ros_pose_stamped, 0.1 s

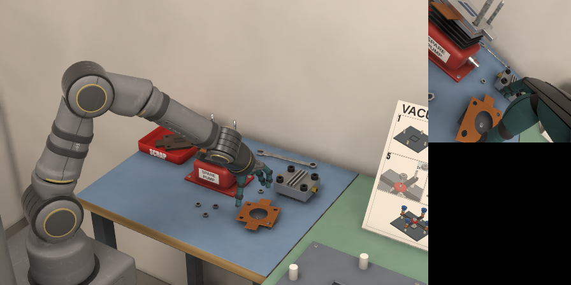R 458 -214 890, 0 0 -100, 100 -10 0, 81, tips 12 -11 103, 17 90 104, 4 90 105. Camera -676 -940 1847, 69 50 -52, 57 -82 -4
pose: {position: {x: 0.4584, y: -0.2142, z: 0.8902}, orientation: {x: 0.741, y: 0.672, z: 0.002, w: 0.001}}
gripper: {position: 0.0806}
thumb: {thumb_x: 0.0125, thumb_y: -0.0107, thumb_z: 0.1031}
index: {index_x: 0.0175, index_y: 0.0897, index_z: 0.1040}
middle: {middle_x: 0.0038, middle_y: 0.0896, middle_z: 0.1047}

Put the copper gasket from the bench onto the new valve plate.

pose: {position: {x: 0.4521, y: -0.2261, z: 0.8683}, orientation: {x: 0.744, y: 0.669, z: 0.002, w: 0.002}}
gripper: {position: 0.0801}
thumb: {thumb_x: 0.0128, thumb_y: -0.0109, thumb_z: 0.1028}
index: {index_x: 0.0174, index_y: 0.0906, index_z: 0.1037}
middle: {middle_x: 0.0038, middle_y: 0.0904, middle_z: 0.1042}
